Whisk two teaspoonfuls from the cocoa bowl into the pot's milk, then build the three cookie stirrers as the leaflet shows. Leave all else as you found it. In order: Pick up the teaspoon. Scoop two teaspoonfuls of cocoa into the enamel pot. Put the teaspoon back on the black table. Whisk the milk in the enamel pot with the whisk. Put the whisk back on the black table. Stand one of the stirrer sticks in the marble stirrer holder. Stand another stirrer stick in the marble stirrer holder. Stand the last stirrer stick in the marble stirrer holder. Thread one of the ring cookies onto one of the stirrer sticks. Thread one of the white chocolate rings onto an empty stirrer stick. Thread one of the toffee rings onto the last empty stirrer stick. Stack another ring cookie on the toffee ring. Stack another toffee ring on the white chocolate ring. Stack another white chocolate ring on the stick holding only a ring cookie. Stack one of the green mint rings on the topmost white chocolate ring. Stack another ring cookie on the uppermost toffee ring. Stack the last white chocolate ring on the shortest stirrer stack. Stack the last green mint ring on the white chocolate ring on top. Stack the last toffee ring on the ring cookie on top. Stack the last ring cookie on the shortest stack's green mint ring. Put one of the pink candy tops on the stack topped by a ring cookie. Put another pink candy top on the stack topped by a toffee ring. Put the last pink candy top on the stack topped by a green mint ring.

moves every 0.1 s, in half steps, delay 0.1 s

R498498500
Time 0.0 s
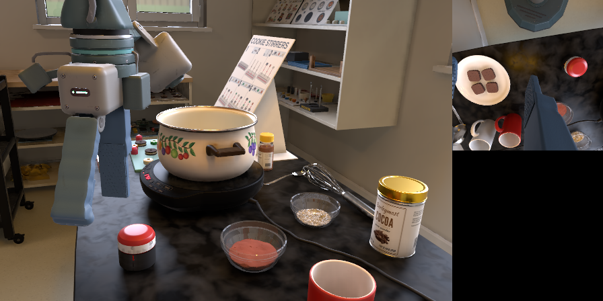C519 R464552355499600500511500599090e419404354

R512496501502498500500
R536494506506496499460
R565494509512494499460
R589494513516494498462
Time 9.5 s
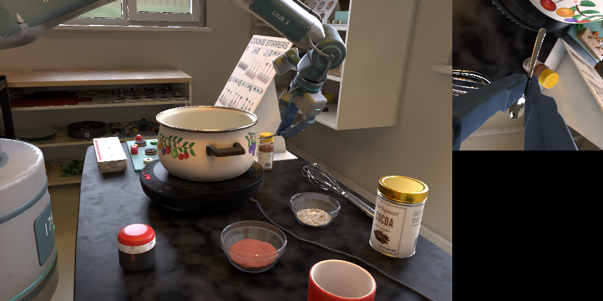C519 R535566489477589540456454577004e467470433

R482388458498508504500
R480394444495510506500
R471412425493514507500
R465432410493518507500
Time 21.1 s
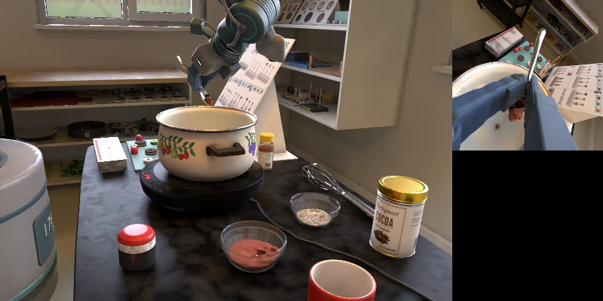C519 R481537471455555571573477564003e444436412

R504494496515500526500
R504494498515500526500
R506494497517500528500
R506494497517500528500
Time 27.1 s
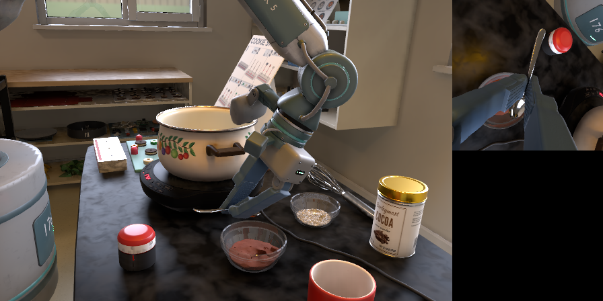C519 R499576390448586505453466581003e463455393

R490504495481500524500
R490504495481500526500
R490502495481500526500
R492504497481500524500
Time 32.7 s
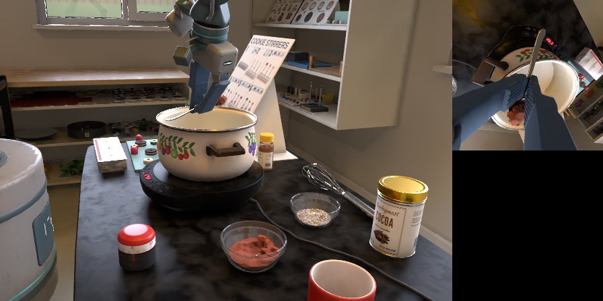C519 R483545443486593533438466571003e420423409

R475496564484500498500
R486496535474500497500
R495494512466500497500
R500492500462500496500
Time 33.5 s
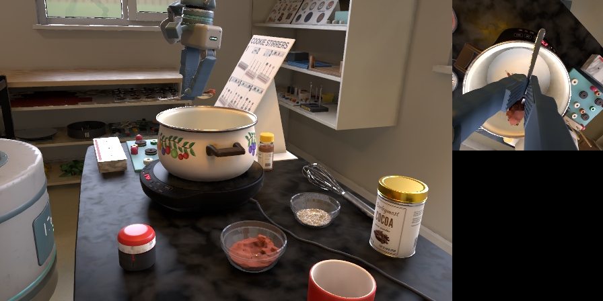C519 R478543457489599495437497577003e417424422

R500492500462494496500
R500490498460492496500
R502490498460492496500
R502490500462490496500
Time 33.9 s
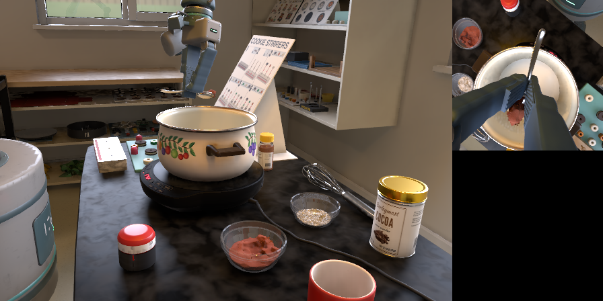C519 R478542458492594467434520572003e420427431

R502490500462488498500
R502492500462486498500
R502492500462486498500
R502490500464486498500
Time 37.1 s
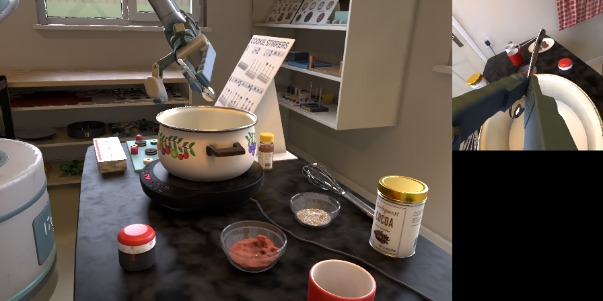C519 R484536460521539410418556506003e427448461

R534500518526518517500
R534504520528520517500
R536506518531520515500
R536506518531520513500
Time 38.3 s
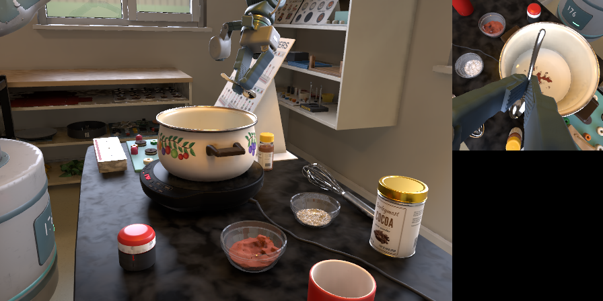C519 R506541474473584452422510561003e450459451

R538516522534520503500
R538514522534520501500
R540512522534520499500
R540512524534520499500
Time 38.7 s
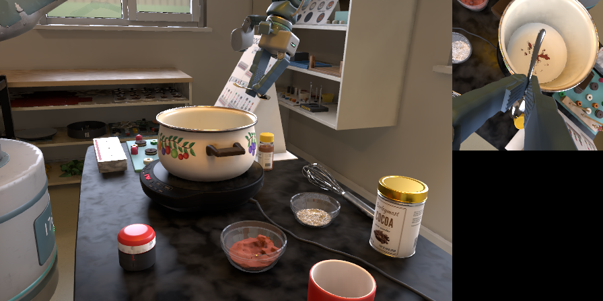C519 R514544479465591477431492572003e457464446

R540514524534520497500
R542514524534520497500
R540516522535520495500
R540520522533520493500
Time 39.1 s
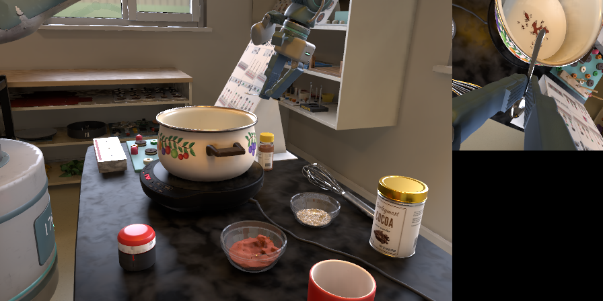C519 R523547484464593504442475577003e462467440

R540536522533520493500
R538558522531520493500
R531586515525516492500
R521602512517512494500
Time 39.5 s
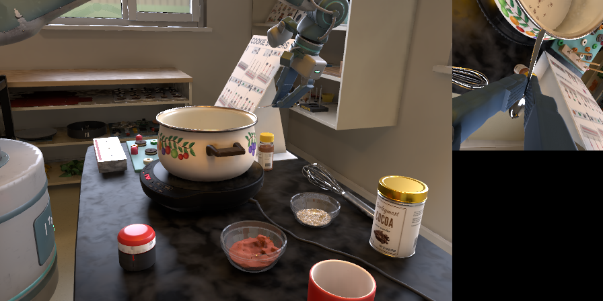C519 R532555489470591529451459577003e466470435

R511612507511508495500
R508612505506506497500
R502602500504502496500
R498588500
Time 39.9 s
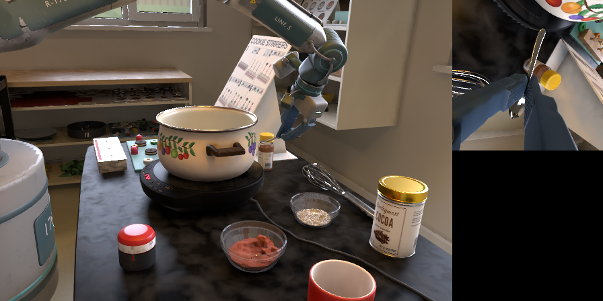C519 R536579491475588540455453576003e472482435

R498572498
R498558500
R498548500
R496540500
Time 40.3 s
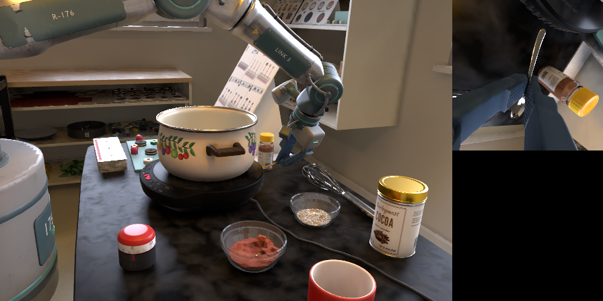C519 R536594491475588540454453576003e474490436

R498530498
R496522498
R498510498
R498502500500502500510
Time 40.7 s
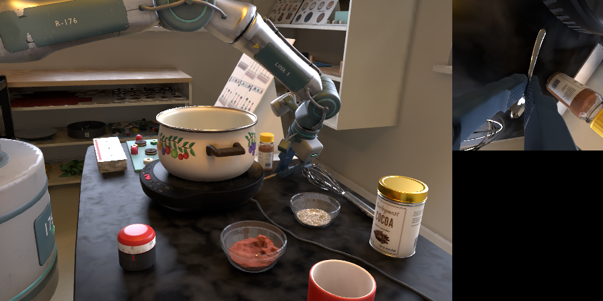C519 R536600491476588540454453576003e475493436

R498498500500500500507
R496498498500500500500
hold
hold
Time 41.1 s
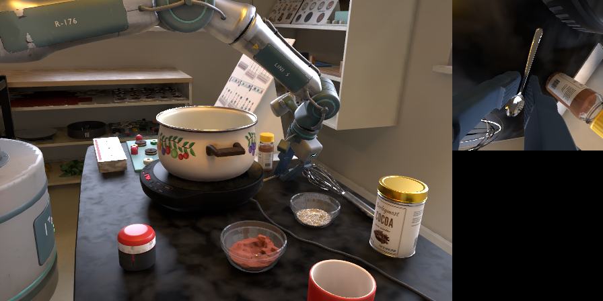C519 R536600491476588540454453576012e475493436

hold
R494494497
R490482495
R490466495
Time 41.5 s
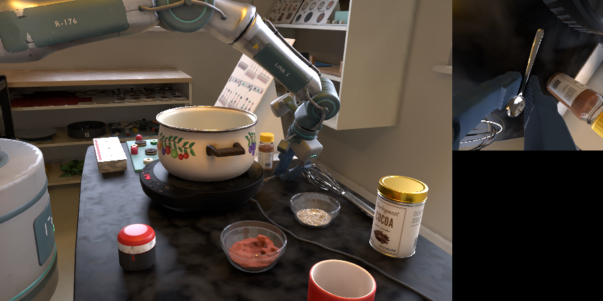C519 R535600491476588540455453576013e475491436

R496446496500500500525
R501426494500504500500
R505412490498508500500
R514418479496520500500
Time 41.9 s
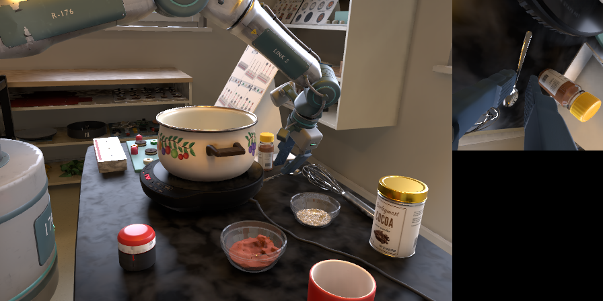C519 R535588490477588540456453577038e472481435

R525440470494530499500
R532464463494536499500
R534478463494538499500
R532488463494538499500
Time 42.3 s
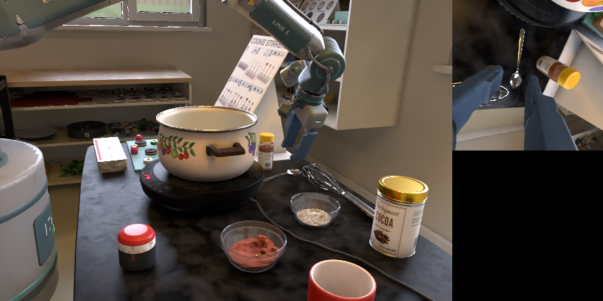C519 R540578485484590541470456585038e470475431

R532492463492538499500
R532498463492538499500
R532500463492540499500
R532500463492540501500
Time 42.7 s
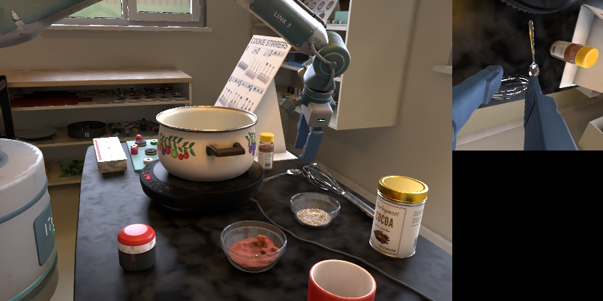C519 R547577477496592539498461592038e469471427

R532502463494538501500
R532504463494538501500
R530504461494538501500
R530504463494538503500
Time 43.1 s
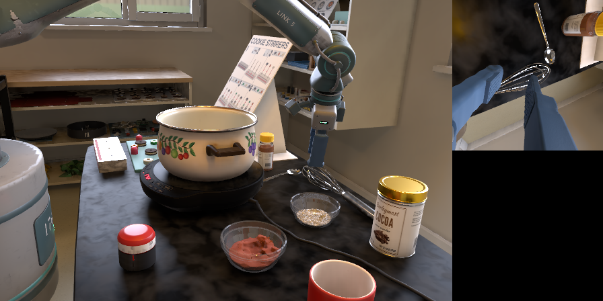C519 R554578469505594534524466591038e470471425

R530506463494538503500
R532506463494538503500
R530506463494538503500
R530508463494538503500
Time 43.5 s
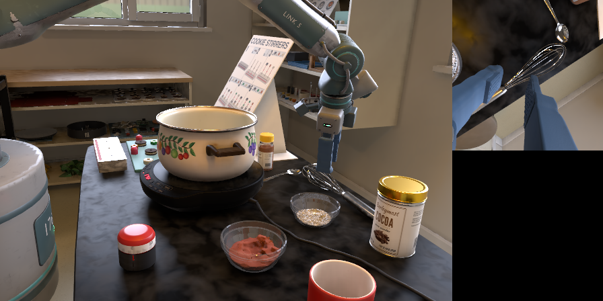C519 R560580463509595529546470584038e471473424

R530508463493538505500
R530508463495538506500
R530510463495538506500
R528510463496538504500
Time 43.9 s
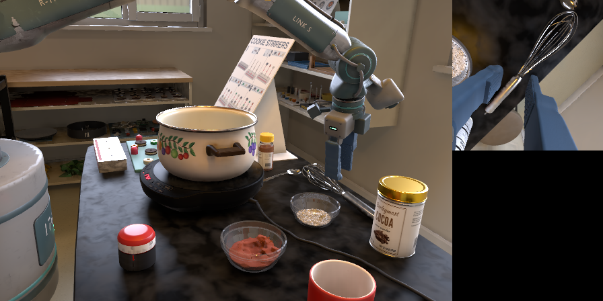C519 R567582454512597521571476567038e475479421

R528512463495538506500
R528510465497538506500
R525512468497534506500
R519508474498526504500
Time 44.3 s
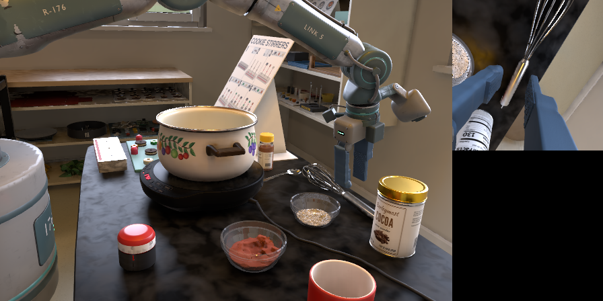C519 R574585447513598516587481546038e478487420

R512504481500518502500
R505500490500510500500
hold
hold
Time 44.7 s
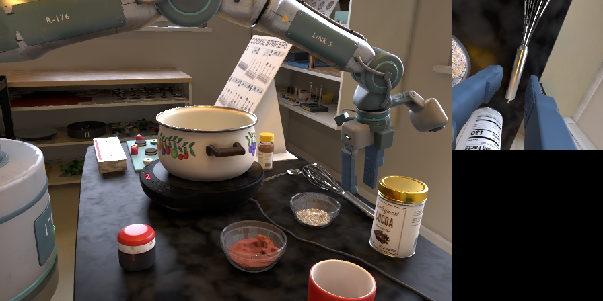C519 R576586443513598514592483536038e479490419

hold
hold
hold
hold
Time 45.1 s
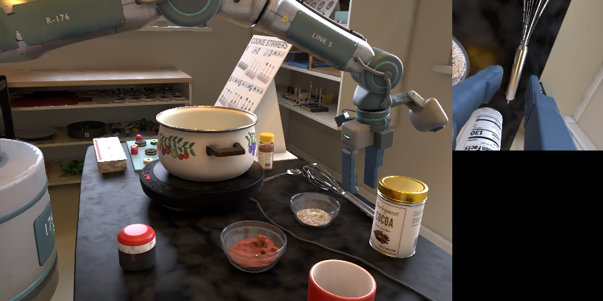C519 R576586443513598514592483536038e479490419

R496496502
hold
hold
hold
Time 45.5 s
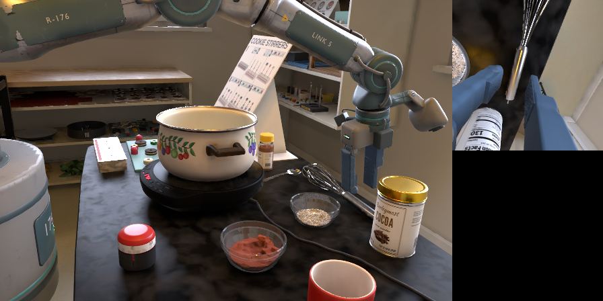C519 R576586444513598514592483536038e479490419

R500518502
R502538502
R500550502
R500542500
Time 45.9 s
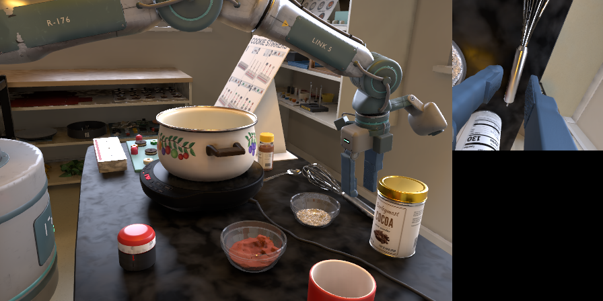C519 R576590444513598514592483536038e480493419

R498536500
R496532500500502500462
R492520499
R490504497
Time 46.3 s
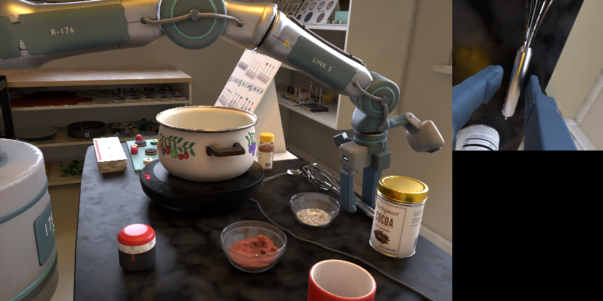C519 R577599444513598514592483535038e481499419

hold
hold
hold
hold
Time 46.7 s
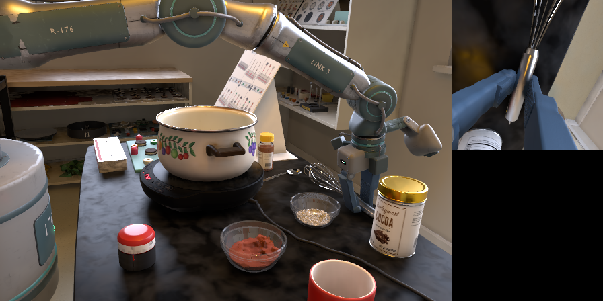C519 R576600444513598513592483535019e481498419

hold
R498480502
R496460502
R492432499498500498500
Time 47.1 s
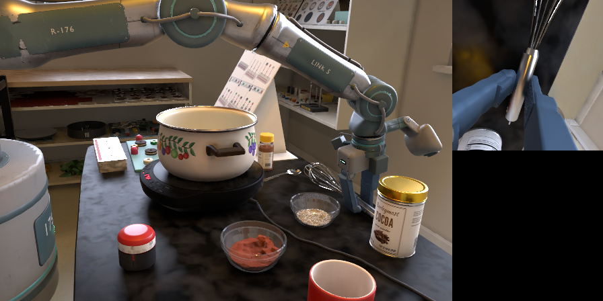C519 R576598444513598513592483535019e480496419

R484414498496498500500
R472398499490498499500
R458394498484498498500
R450392497482498496500
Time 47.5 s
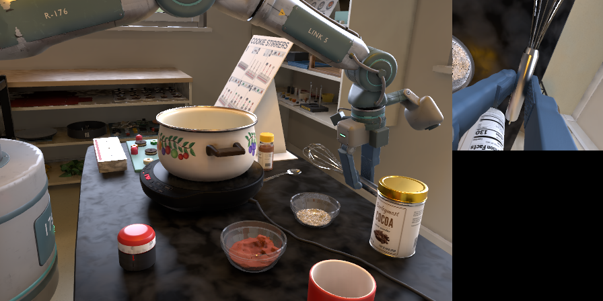C519 R573581443514599509592483537019e475478420

R448392499480498496500
R446394497478500498500
R444396498478498498500
R440398496476498496500
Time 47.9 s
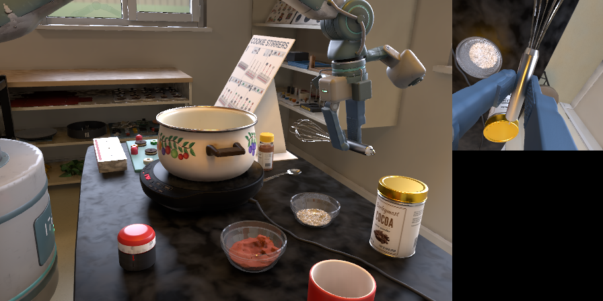C519 R564562443517598498591485539019e466463423

R436400496476498496500
R432402495474498495500
R430404497472498495500
R428406497473498493500
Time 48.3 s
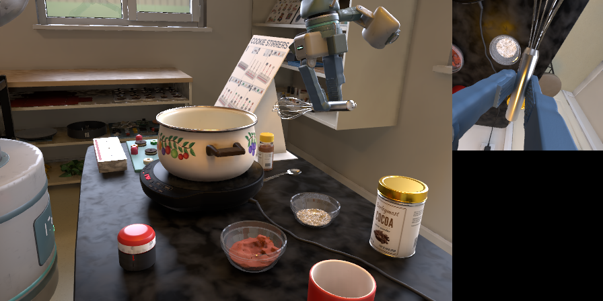C519 R550540442522596480589489544019e449444426

R426406497471498493500
R422408494471498493500
R418412496469498493500
R414420495467498491500
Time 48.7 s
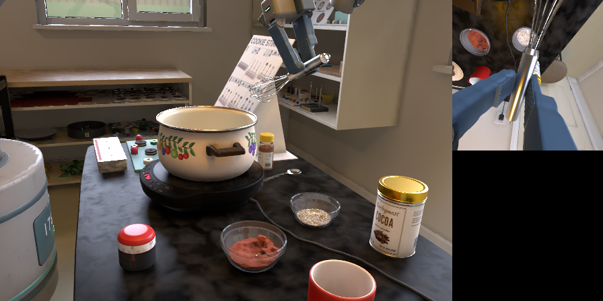C519 R537524442527590465588492547019e437435427

R408426495465498490500
R404438494463498488500
R404454494463498488500
R415478503463498486500
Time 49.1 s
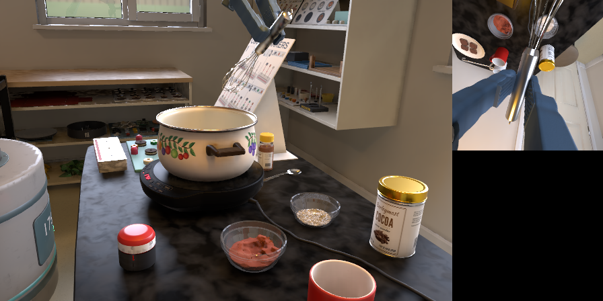C519 R517508441536574444586497551019e418425427

R430500515463500484500
R449518529464502482500
R462528540464502482500
R469530545466500482500
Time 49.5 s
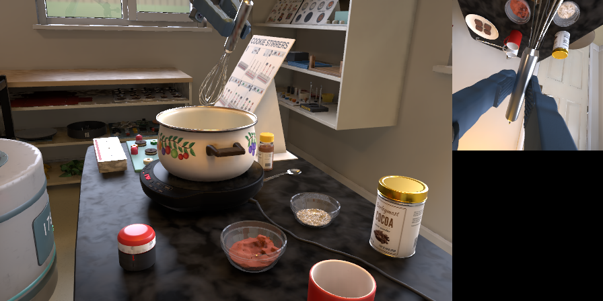C519 R504508445544554428586500552019e416428436

R469530545466500480500
R469530543468500481500
R472536541470500481500
R479548530475500485500
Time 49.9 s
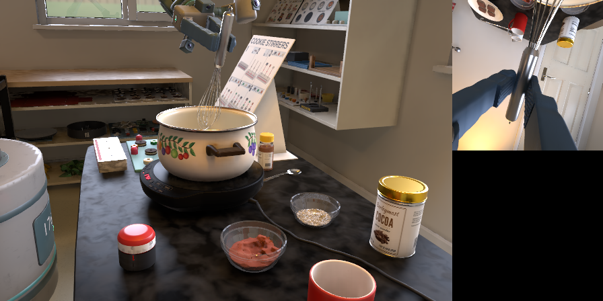C519 R498515455550529418585500552019e421437452

R484558518483500490500
R491556505
R496544500
R498524498
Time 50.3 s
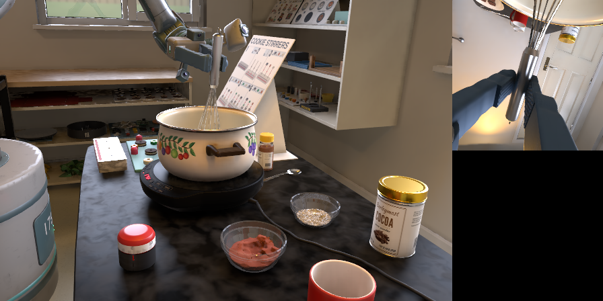C519 R496525459551517416586501552019e424445460

R498508498
hold
hold
hold
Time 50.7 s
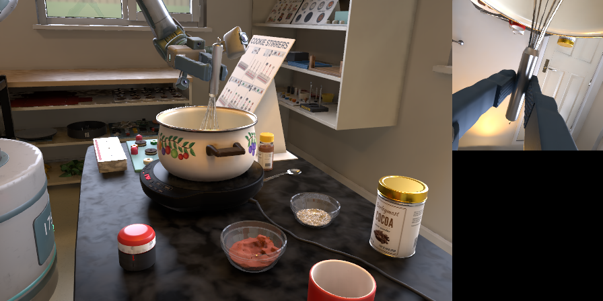C519 R496529459551518416586501552019e425447461

hold
R500498496
R501498494
hold
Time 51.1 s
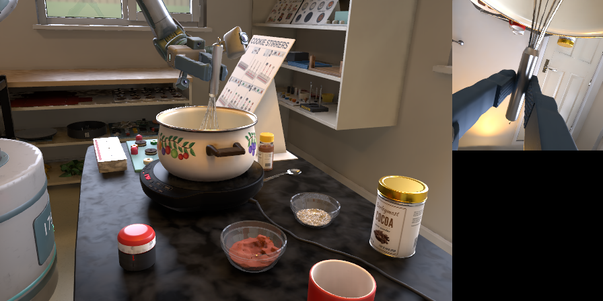C519 R496529459551518416586501552019e425447461

hold
hold
hold
R498500498
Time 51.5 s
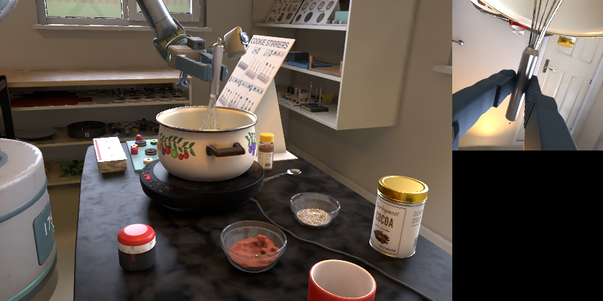C519 R496529458551518416586501552019e425447461

R498504498
R498508498
R498510498
R498510498
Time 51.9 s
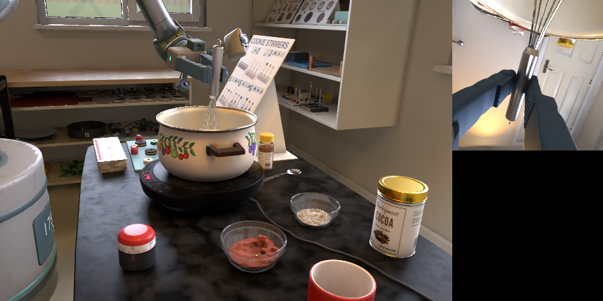C519 R496530458551518416586501552019e426448462

R498510496
R498508496
R498498498
hold
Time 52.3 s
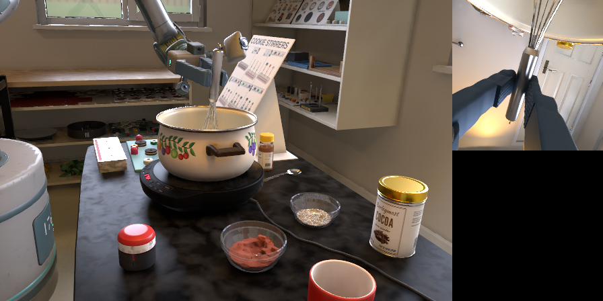C519 R496532458551518416586500552019e426448462

hold
hold
hold
hold
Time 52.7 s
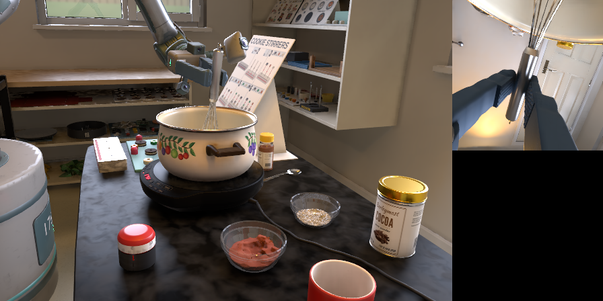C519 R496531458551517416586500552019e426448462

R498494498
R498490498
hold
hold
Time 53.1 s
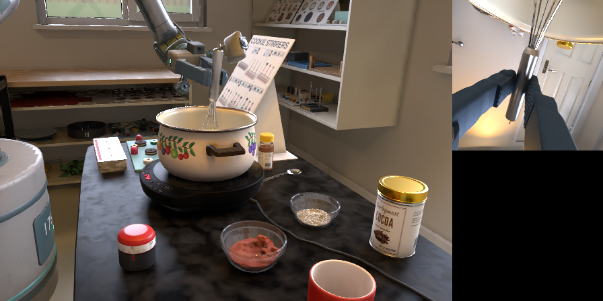C519 R496531458551518416586501552019e426448462

hold
hold
hold
hold
